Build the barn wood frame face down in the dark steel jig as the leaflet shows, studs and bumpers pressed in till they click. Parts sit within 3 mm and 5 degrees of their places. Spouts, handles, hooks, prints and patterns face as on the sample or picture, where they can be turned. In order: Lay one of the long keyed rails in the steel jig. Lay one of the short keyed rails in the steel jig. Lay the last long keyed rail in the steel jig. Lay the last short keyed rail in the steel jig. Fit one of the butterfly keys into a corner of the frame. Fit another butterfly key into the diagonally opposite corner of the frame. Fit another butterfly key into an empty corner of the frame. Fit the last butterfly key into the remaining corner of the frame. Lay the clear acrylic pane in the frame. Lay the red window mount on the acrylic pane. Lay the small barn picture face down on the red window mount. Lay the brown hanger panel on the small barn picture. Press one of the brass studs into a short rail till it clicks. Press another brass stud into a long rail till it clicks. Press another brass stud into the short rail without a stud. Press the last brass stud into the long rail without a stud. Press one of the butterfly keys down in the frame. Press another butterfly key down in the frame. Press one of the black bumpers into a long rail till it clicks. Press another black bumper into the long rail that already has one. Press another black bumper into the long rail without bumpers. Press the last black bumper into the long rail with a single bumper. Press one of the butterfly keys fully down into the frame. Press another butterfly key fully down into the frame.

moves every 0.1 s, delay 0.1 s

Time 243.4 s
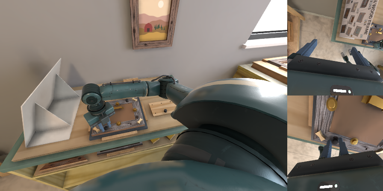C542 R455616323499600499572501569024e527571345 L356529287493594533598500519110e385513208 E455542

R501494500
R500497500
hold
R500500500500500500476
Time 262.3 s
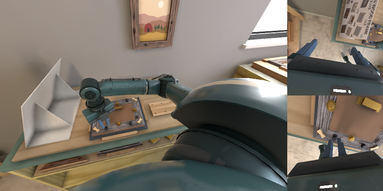C542 R455611323500600499573501569016e527570345 L356530287493594533598500519110e385513208 E455542

hold
hold
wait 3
R499500500500503500500
R498500500500508500500
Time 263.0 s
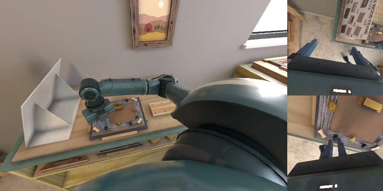C542 R455611323499600499573501569016e526571345 L356530287493594533598500519110e385513208 E455542

R496500499500513500500e494499499
R494501499500518500500
R492501499500523500500
R492501498500527500500e491496500
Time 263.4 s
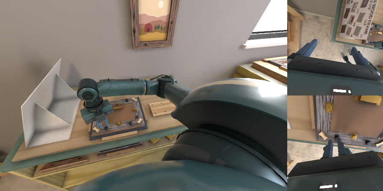C542 R453611322499600499584501554016e525571344 L356530287493594533598500519110e385513208 E455542

R491501498500529500500e491493501
R491501499500530500500
R491501499500530500500
R491501499500530500500
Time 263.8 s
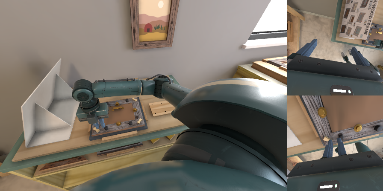C542 R449611322499600499599501514016e521570344 L356530287493594533598500519110e385513208 E455542

R490501498500529500500e491499498
R491501498500529500500e491493501
R492501499500526500500e493496500
R493502499500522500500
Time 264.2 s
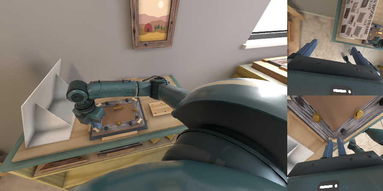C542 R445612321500600499595500470016e517570343 L356530287493594533598500519110e385513208 E455542

R495507499500514500500
R498512499500507500500
R501512501
R502510502
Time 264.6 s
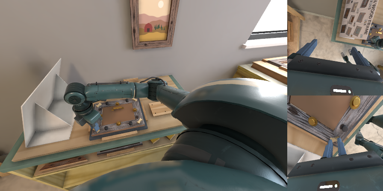C542 R443614321500600499586499449016e515572341 L356530287493594533598500519110e385513208 E455542

R503510503500500500500
R504513503
R506517504
R507520505
